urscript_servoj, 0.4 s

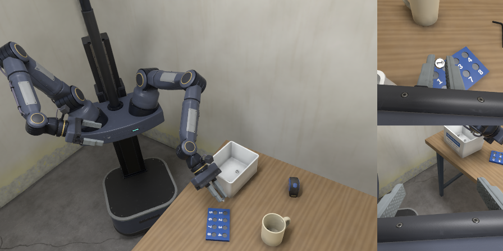R joints 12 16 7 105 43 65 65, 438 -99 305, 8 87 -50, 100 -6 5, 110. L joints 18 67 34 65 61 -46 89, 774 268 108, 74 31 -60, 39 -92 1, 16. Torso joints 524. Camera 1405 -25 1036, -74 23 -63, 36 93 -8
servoj([0.2009, 0.2777, 0.1193, 1.8353, 0.7550, 1.1363, 1.1325]) # right
rq_move(0) # right
servoj([0.3127, 1.1626, 0.5957, 1.1422, 1.0659, -0.7963, 1.5485]) # left
rq_move(219) # left
set_torso([0.524])

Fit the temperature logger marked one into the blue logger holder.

servoj([0.2015, 0.2774, 0.1193, 1.8357, 0.7554, 1.1374, 1.1317]) # right
servoj([0.2912, 1.3178, 0.6474, 0.8625, 1.3843, -0.8500, 1.2108]) # left
rq_move(254) # left
